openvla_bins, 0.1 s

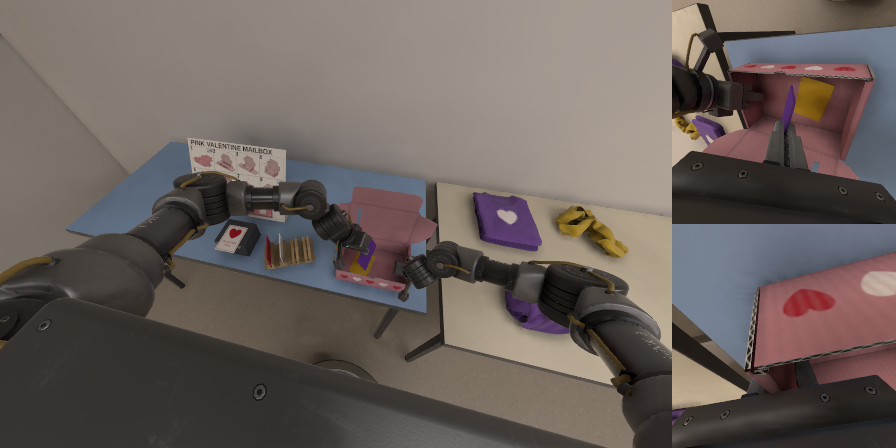R 252 166 821, 11 18 98, -97 -18 14, 24. L 90 86 728, 50 43 75, -78 -15 61, 3. Base. Camera 774, 0 -61 -79

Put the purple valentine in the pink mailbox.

128 128 128 128 128 128 56 132 136 143 128 128 128 0 128 128 128
